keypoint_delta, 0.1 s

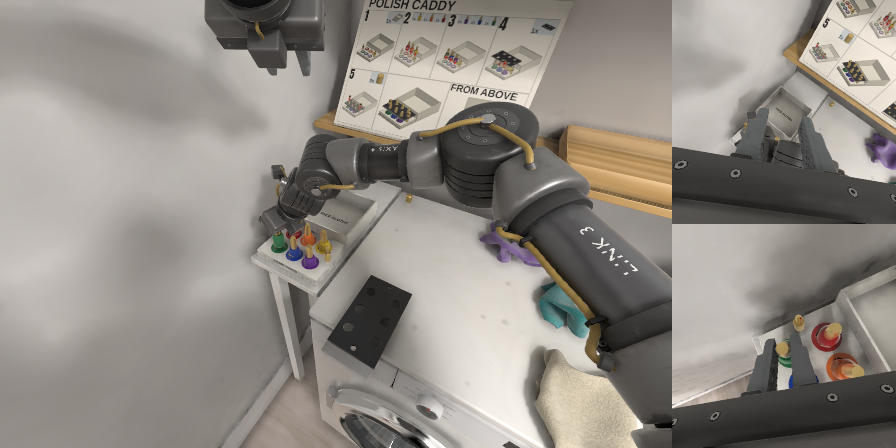R -147 463 517, -43 79 43, 70 0 71, 15. L -64 89 428, 4 63 78, 100 1 -5, 35. Base. Head -3 41. Camera 558, 0 66 75, 100 0 0

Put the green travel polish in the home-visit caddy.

R500507500503499504496499497 L500500500 B500500500 E500500
